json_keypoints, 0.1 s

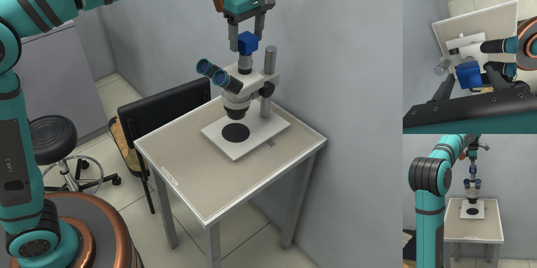R 726 178 331, 0 0 -100, -88 -47 0, 72. Camera 516 -572 777, 7 70 -71, 99 -16 -5
{"arm": {"points": [726.1, 178.0, 450.6, 766.5, 199.5, 330.5, 685.3, 156.1, 330.7]}}

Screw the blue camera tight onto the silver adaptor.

{"arm": {"points": [726.8, 177.6, 451.3, 750.0, 189.7, 331.2, 703.2, 164.7, 331.4]}}
